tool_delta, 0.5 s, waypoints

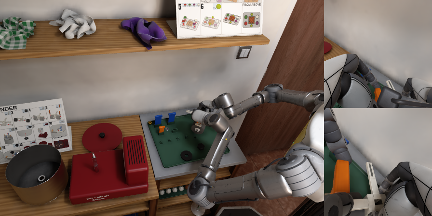R 331 1003 1038, -3 100 -3, -53 0 85, 18, tips 15 28 133, 17 77 135, 7 48 68, -11 46 60. L 294 917 958, 29 70 65, 92 -1 -39, 17, tips 15 -28 134, 16 -74 135, 7 -48 68, -11 -47 60. Base. Camera 1915, 5 67 74, 100 -7 0

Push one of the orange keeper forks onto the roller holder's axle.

R501500494500500500485t500540482i506457481m500500500r500499501 L491500508504499501485t502480494i503520495m500500500r500500500 B500500500
